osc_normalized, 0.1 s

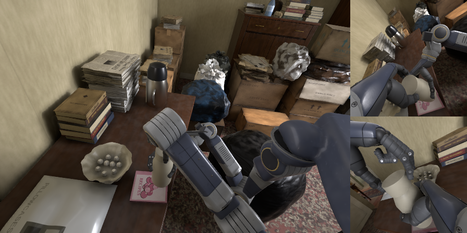R 436 -211 140, 18 89 -42, 98 -19 1, 54, tips 15 13 124, 21 80 125, 4 84 125, -12 87 122, -28 85 109. L 435 -226 227, 0 0 -100, -22 97 0, 50, tips 21 -15 124, 22 -81 125, 4 -79 125, -10 -42 56, -22 -42 51. Camera 394 149 676, 4 -79 -62, -99 -12 10

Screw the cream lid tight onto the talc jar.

[0.000, 0.000, 0.000, 0.000, 0.000, 0.000, 0.21, 0.000, 0.000, 0.000, -0.001, 0.005, 0.008, 0.000, 0.000, 0.000, 0.000, 0.000, 0.000, 0.000, 0.000, 0.000, -0.002, 0.001, 0.001, -0.004, 0.002, -0.242, 0.30, 0.000, 0.000, 0.000, 0.000, 0.000, 0.000, 0.006, 0.000, 0.005, 0.000, 0.000, 0.000, 0.000, 0.000, 0.000]
